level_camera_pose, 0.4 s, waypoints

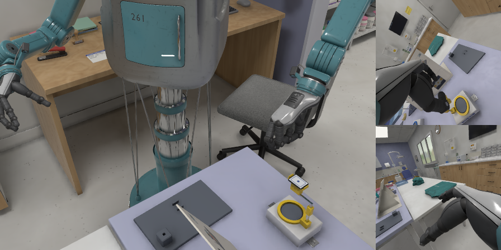R -440 570 764, 74 57 -37, -41 -6 -91, 96, tips 15 -12 123, 21 106 124, 4 106 125. L 225 561 612, 7 98 -21, 82 6 57, 21, tips 17 -22 106, 17 -72 108, 6 -43 74. Base. Camera 1594, -1 63 78, 100 1 0
R390642441574557463459494409096t500500500i500500500m500500500 L556640403507598479582506557021t500500500i500500500m500500500 B500500500

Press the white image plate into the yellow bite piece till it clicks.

L555637408508596473583509556021
